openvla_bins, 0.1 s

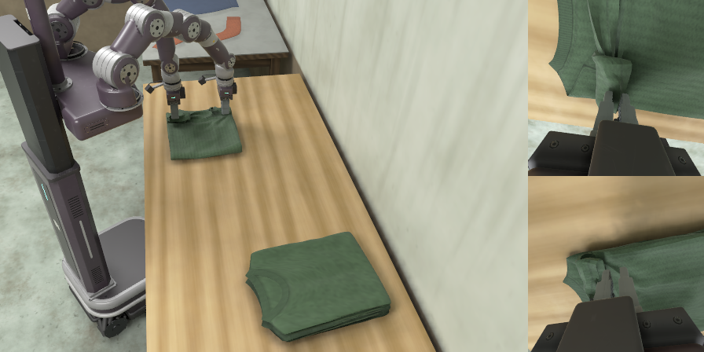R -158 -269 1928, -4 75 66, 20 66 -73, 14. L -354 -246 1891, -5 75 66, 20 66 -73, 13. Base. Camera 1955, 4 -75 -67

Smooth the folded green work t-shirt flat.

128 130 129 130 128 128 37 129 133 126 130 128 128 34 128 128 128
